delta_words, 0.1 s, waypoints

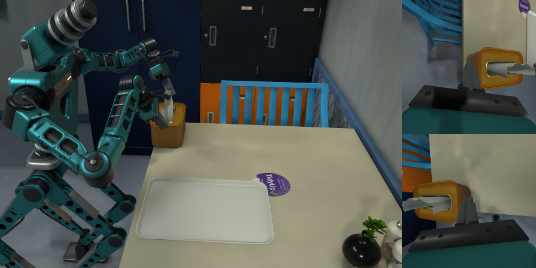R -122 663 1192, 42 85 31, 10 29 -95, 0. L -111 663 1463, 46 81 -36, -21 -30 -93, 0. Camera 783, 1 50 86, 100 -2 0

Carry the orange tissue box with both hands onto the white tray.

R left 2 down 23 away 5 tipaway 0 open 1 L left 1 down 23 near 5 tipaway 0
